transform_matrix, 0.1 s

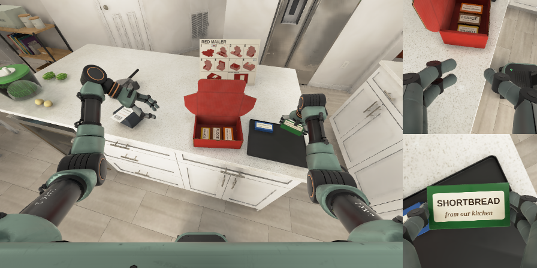R 641 -485 74, 28 -25 -93, -62 -78 3, 99, tips 0 -60 146, 12 56 147, -12 56 147. L 613 211 212, 4 -71 -71, -100 -3 -2, 37, tips 0 28 145, 12 -26 147, -12 -26 146. Base. Head 0 52. Camera 131 -1 668, 61 0 -79, 0 -100 0
right matrix: 0.733 -0.621 0.278 0.641 -0.567 -0.783 -0.255 -0.485 0.376 0.029 -0.926 0.074; gripper: 0.099; thumb: 0.000 -0.060 0.146; index: 0.012 0.056 0.147; middle: -0.012 0.056 0.147
left matrix: 0.012 -0.999 0.038 0.613 -0.708 -0.035 -0.705 0.211 0.706 -0.018 -0.708 0.212; gripper: 0.037; thumb: 0.000 0.028 0.145; index: 0.012 -0.026 0.147; middle: -0.012 -0.026 0.146
base: 0.000 0.000 0.000
head: -0.001 0.906

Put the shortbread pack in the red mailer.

right matrix: 0.918 -0.311 0.248 0.631 -0.282 -0.948 -0.145 -0.430 0.280 0.063 -0.958 0.099; gripper: 0.084; thumb: 0.000 -0.043 0.147; index: 0.012 0.042 0.148; middle: -0.012 0.041 0.147
left matrix: 0.013 -0.999 0.038 0.613 -0.708 -0.036 -0.705 0.211 0.706 -0.018 -0.708 0.212; middle: -0.012 -0.026 0.147
